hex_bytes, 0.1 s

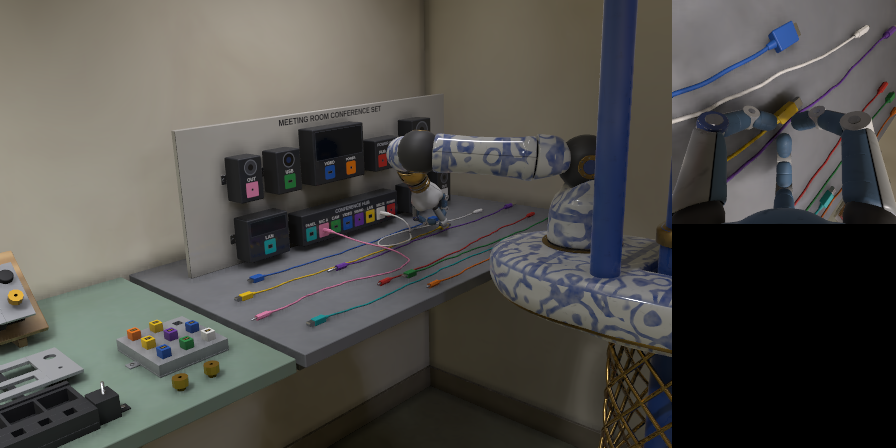R 275 502 1826, 42 81 41, 90 -30 -32, 19, tips 0 -17 132, 15 9 132, -15 9 132. Base. Camera 526, -1 26 97, 100 5 0

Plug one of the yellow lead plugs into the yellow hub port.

7FC7FE8217F67F8803DE9800800800800800800800800800800800800
